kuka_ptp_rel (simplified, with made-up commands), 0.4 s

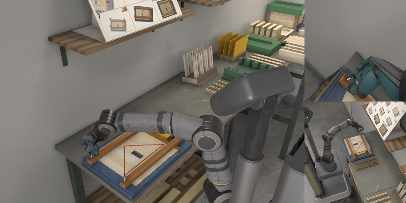R joints -52 8 -24 90 -17 50 36, 495 203 65, 0 0 -100, 100 1 0, 5, tips 14 26 91, 15 49 92, 6 37 56. Torso joints 265. Base. Camera -221 674 807, 56 -64 -53, -75 -66 -1

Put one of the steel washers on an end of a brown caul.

PTP_REL {A1 -0.14, A2 -0.02, A3 0.05, A4 0.24, A5 -0.19, A6 -0.15, A7 0.31}
GRIP(0.0)
